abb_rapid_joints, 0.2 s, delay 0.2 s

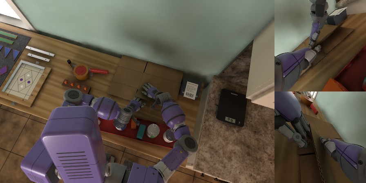R joints 76 36 -76 77 70 -45 -11, 555 -122 10, -3 -7 -100, 66 75 -8, 30, tips 56 104 75, 27 143 96, 5 153 102, -18 145 97. L joints 84 19 -100 106 26 -78 90, 431 -42 32, -4 1 -100, -99 14 4, 18, tips 56 -104 74, 24 -128 112, 5 -147 110, -15 -130 111. Torso joints 480. Base. Camera 151 -141 1219, 33 10 -94, 31 -95 1
T_ROB_R: MoveAbsJ [76.3,36.3,-76.3,76.9,70.5,-45.2,-11.5], vmax, fine, tool0;
T_ROB_R: g_MoveTo 29.8;
T_ROB_R: Set_thumb [55.5,103.6,74.8];
T_ROB_R: Set_index [27.0,143.5,96.5];
T_ROB_R: Set_middle [4.8,153.4,101.9];
T_ROB_R: Set_ring [-18.0,145.3,97.4];
T_ROB_L: MoveAbsJ [84.0,19.3,-99.7,106.0,25.8,-78.3,90.0], vmax, fine, tool0;
T_ROB_L: g_MoveTo 18.4;
T_ROB_L: Set_thumb [55.6,-103.8,74.2];
T_ROB_L: Set_index [24.1,-127.6,112.5];
T_ROB_L: Set_middle [5.1,-146.8,109.8];
T_ROB_L: Set_ring [-14.7,-130.0,111.1];
Set_torso [479.7];
Set_base [0.0,0.0,0.0];

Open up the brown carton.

T_ROB_R: MoveAbsJ [76.7,34.7,-76.7,74.3,71.7,-46.6,-12.9], vmax, fine, tool0;
T_ROB_R: g_MoveTo 28.2;
T_ROB_R: Set_index [27.5,142.7,97.3];
T_ROB_R: Set_middle [6.0,149.3,106.6];
T_ROB_R: Set_ring [-17.4,146.7,96.2];
T_ROB_L: MoveAbsJ [82.3,16.6,-100.4,94.2,30.6,-70.5,85.2], vmax, fine, tool0;
T_ROB_L: g_MoveTo 19.9;
T_ROB_L: Set_index [24.3,-129.4,110.8];
T_ROB_L: Set_middle [4.1,-153.5,101.8];
T_ROB_L: Set_ring [-16.5,-131.1,109.2];
Set_base [-0.1,0.1,0.0];
